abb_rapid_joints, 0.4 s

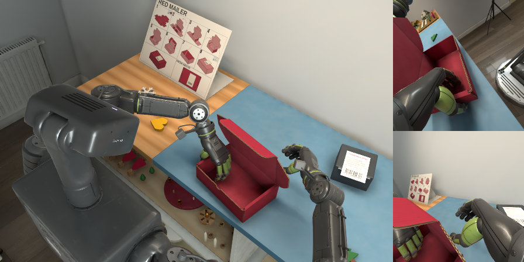R joints 59 54 -61 91 108 -31 11, 575 -150 1015, 1 76 -65, 95 19 24, 44, tips 13 17 124, 21 76 125, 4 76 125, -13 77 122, -28 79 109. L joints 74 29 -86 81 104 -63 -43, 471 49 882, -13 8 -99, 0 100 8, 49, tips 14 -16 125, 21 -78 125, 5 -82 125, -12 -79 121, -28 -81 109. Torso joints 437. Base. Camera -141 -454 1893, 51 47 -72, 68 -74 0
T_ROB_R: MoveAbsJ [58.7,53.6,-61.0,90.6,108.4,-31.3,11.5], vmax, fine, tool0;
T_ROB_R: g_MoveTo 44.1;
T_ROB_R: Set_thumb [13.3,17.4,124.4];
T_ROB_R: Set_index [21.1,76.4,125.5];
T_ROB_R: Set_middle [4.3,76.5,125.5];
T_ROB_R: Set_ring [-12.7,77.4,122.1];
T_ROB_R: Set_little [-27.8,79.3,109.0];
T_ROB_L: MoveAbsJ [73.9,29.3,-86.1,81.2,104.2,-63.4,-43.3], vmax, fine, tool0;
T_ROB_L: g_MoveTo 48.9;
T_ROB_L: Set_thumb [13.9,-16.2,124.6];
T_ROB_L: Set_index [21.2,-78.4,125.3];
T_ROB_L: Set_middle [5.0,-81.7,125.3];
T_ROB_L: Set_ring [-12.0,-78.8,121.4];
T_ROB_L: Set_little [-27.7,-81.2,109.0];
Set_torso [437.5];
Set_base [0.0,0.0,0.0];

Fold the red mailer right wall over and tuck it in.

T_ROB_R: MoveAbsJ [61.9,50.7,-65.2,91.3,102.2,-29.0,19.1], vmax, fine, tool0;
T_ROB_R: g_MoveTo 52.9;
T_ROB_R: Set_thumb [17.1,9.4,124.8];
T_ROB_R: Set_index [21.1,76.2,125.2];
T_ROB_R: Set_middle [4.3,76.7,125.5];
T_ROB_R: Set_ring [-12.7,77.2,122.1];
T_ROB_R: Set_little [-27.9,79.3,108.9];
T_ROB_L: MoveAbsJ [73.8,29.1,-86.4,81.0,103.8,-63.4,-43.0], vmax, fine, tool0;
T_ROB_L: g_MoveTo 45.8;
T_ROB_L: Set_thumb [16.2,-18.3,124.0];
T_ROB_L: Set_index [21.1,-78.6,125.3];
T_ROB_L: Set_middle [3.0,-81.0,126.3];
T_ROB_L: Set_ring [-12.0,-79.0,121.4];
T_ROB_L: Set_little [-27.7,-80.8,108.9];
Set_base [0.0,0.1,0.0];
